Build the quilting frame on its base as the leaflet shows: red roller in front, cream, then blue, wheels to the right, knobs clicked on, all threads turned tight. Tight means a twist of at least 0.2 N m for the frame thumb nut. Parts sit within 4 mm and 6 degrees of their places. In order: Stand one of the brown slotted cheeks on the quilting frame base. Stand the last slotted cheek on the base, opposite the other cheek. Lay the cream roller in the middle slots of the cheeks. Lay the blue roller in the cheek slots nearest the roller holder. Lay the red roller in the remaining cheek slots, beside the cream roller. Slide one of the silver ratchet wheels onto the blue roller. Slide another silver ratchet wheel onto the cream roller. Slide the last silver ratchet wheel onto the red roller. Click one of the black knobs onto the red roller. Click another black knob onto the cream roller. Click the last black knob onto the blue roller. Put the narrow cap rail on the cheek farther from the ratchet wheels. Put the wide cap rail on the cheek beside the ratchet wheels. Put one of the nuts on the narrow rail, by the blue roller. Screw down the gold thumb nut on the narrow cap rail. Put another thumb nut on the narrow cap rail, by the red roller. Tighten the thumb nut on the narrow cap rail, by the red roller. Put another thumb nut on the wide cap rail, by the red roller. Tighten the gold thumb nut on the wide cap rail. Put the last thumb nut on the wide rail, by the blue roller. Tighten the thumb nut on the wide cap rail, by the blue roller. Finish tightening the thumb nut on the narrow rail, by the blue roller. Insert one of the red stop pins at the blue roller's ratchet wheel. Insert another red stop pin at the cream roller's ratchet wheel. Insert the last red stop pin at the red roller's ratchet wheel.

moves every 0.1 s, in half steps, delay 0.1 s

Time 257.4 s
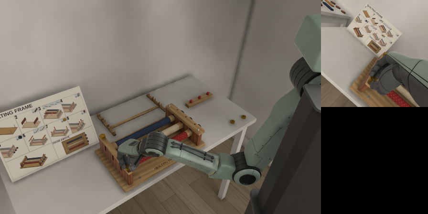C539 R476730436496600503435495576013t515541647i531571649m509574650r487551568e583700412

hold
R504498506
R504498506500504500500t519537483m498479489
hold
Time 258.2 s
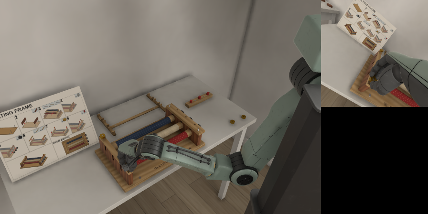C539 R476730436497600504441495581013t515540648i531571649m507574649r487551568e581699412

Rm501501500
Rt501500500i499501500m500501500
Rt501500499i499500499m500502500
Rt501496499i499504499m500505500r500500501
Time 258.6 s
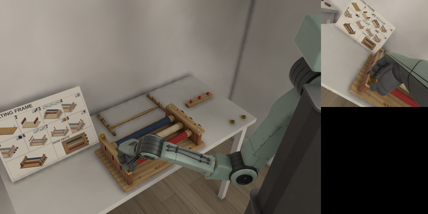C539 R476730437497600504443495582018t514537648i532574650m508576650r487551568e581699412

Rt503492500i499508499m500508500r500498505
Rt504490501i499511500m500508500r500499506
Rt503494501i500507501m500504500r500499506
Rr500499506
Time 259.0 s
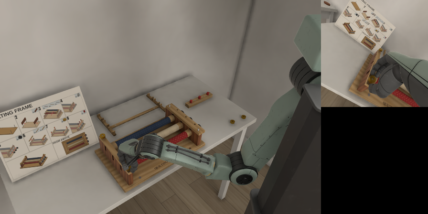C539 R476730437497600504443495582033t517530648i531581649m508583650r487550572e581699412

Rt501500500i500499500m500499500r500499505
R500488500i500499500r500499504
R500466500
R510454510500498500500
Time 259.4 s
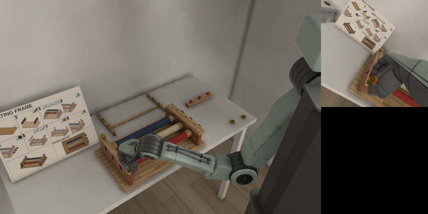C539 R476729437497600504443496582037t519528648i531584650m508584650r487549578e581699412

R527456529500494500500r500500501
R548470550498490498500
R562486568498488498500
R571496578500490500500
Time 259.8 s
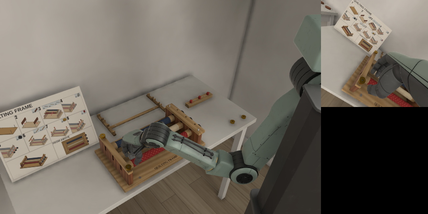C539 R484720445498600503438496579037t519528648i531584650m508584650r487549580e586701415

R573500580500490500500
R573500580500490500500
R573498580502490500500
R575500580502492498500
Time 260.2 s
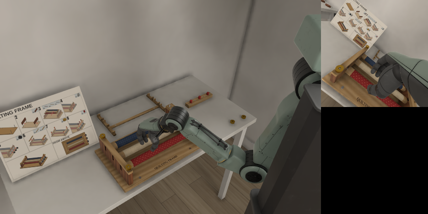C539 R500719463497600502432496573037t519528648i531584650m508584650r487549580e599703417

R575500578500492498500
R575502576500490500500
R577504575500490500500
R579506573502490498500
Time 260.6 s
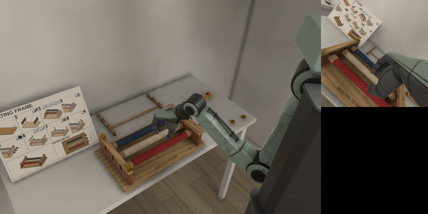C539 R514720478497600502427497568037t519528648i531584650m508584650r487549580e604704417

R580508571502490498500
R580510569500490498500
R582512567500492498500
R584514565500492498500
